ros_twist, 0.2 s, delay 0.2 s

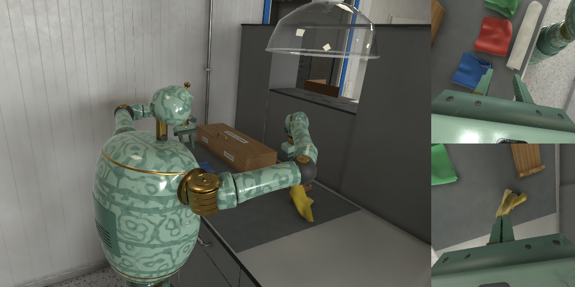R 609 -192 1126, 23 7 -97, 95 -25 20, 2. L 464 361 1064, -3 -42 -91, -100 8 0, 44. Base. Camera -451 -833 1644, 64 69 -34, 74 -67 5

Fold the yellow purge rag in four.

right_twist: {linear: {x: -0.034, y: 0.062, z: 0.153}, angular: {x: 0.08, y: -0.18, z: -0.04}}
right_gripper: {position: 0.003}
left_twist: {linear: {x: 0.041, y: -0.020, z: 0.014}, angular: {x: -0.37, y: 0.04, z: -0.07}}
left_gripper: {position: 0.044}
cmd_vel: {linear: {x: 0.000, y: 0.000}, angular: {z: 0.00}}
